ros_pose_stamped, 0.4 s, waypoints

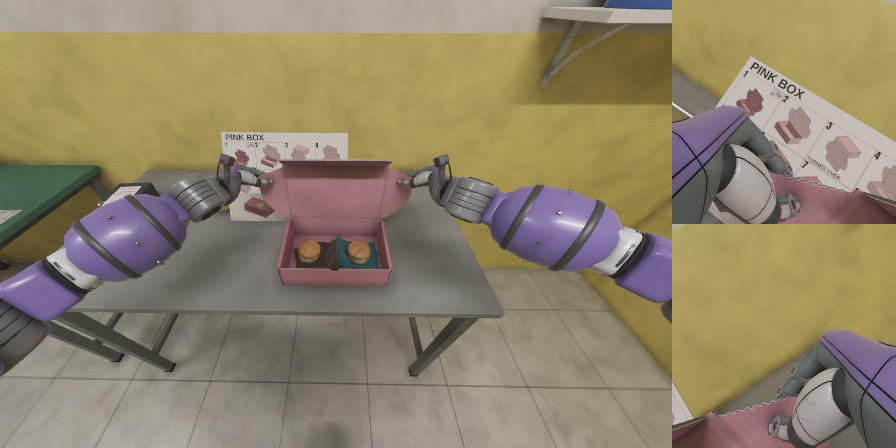R 651 -183 234, 57 64 -52, 74 -67 0, 2, tips 15 37 124, 20 52 124, 4 56 126, -13 66 121. L 657 185 232, 55 -66 -52, -77 -64 0, 2, tips 15 -35 123, 21 -50 124, 5 -55 125, -13 -64 121. Base. Head 0 45. Camera 139 0 580, 71 0 -71, 0 -100 0
right_pose: {position: {x: 0.6507, y: -0.1832, z: 0.2336}, orientation: {x: -0.797, y: -0.354, z: -0.447, w: 0.200}}
right_gripper: {position: 0.0023}
right_thumb: {thumb_x: 0.0150, thumb_y: 0.0367, thumb_z: 0.1242}
right_index: {index_x: 0.0202, index_y: 0.0516, index_z: 0.1240}
right_middle: {middle_x: 0.0037, middle_y: 0.0565, middle_z: 0.1257}
right_ring: {ring_x: -0.0128, ring_y: 0.0663, ring_z: 0.1214}
left_pose: {position: {x: 0.6575, y: 0.1848, z: 0.2324}, orientation: {x: 0.789, y: -0.370, z: 0.444, w: 0.209}}
left_gripper: {position: 0.0024}
left_thumb: {thumb_x: 0.0151, thumb_y: -0.0352, thumb_z: 0.1232}
left_index: {index_x: 0.0208, index_y: -0.0500, index_z: 0.1239}
left_middle: {middle_x: 0.0046, middle_y: -0.0552, middle_z: 0.1245}
left_ring: {ring_x: -0.0128, ring_y: -0.0640, ring_z: 0.1210}
base: {forward: 0.0000, left: 0.0000, turn_left: 0.000}
head: {pan: -0.002, tilt: 0.785}

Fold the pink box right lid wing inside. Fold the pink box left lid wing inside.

right_pose: {position: {x: 0.6258, y: -0.1724, z: 0.2329}, orientation: {x: -0.816, y: -0.309, z: -0.458, w: 0.173}}
right_gripper: {position: 0.0000}
right_thumb: {thumb_x: 0.0160, thumb_y: 0.0474, thumb_z: 0.1202}
right_index: {index_x: 0.0200, index_y: 0.0476, index_z: 0.1224}
right_middle: {middle_x: 0.0041, middle_y: 0.0506, middle_z: 0.1230}
right_ring: {ring_x: -0.0128, ring_y: 0.0647, ring_z: 0.1206}
left_pose: {position: {x: 0.6326, y: 0.1744, z: 0.2308}, orientation: {x: 0.810, y: -0.324, z: 0.454, w: 0.183}}
left_gripper: {position: 0.0000}
left_thumb: {thumb_x: 0.0161, thumb_y: -0.0433, thumb_z: 0.1212}
left_index: {index_x: 0.0209, index_y: -0.0479, index_z: 0.1229}
left_middle: {middle_x: 0.0038, middle_y: -0.0517, middle_z: 0.1227}
left_ring: {ring_x: -0.0127, ring_y: -0.0637, ring_z: 0.1208}
base: {forward: -0.0001, left: -0.0002, turn_left: 0.000}
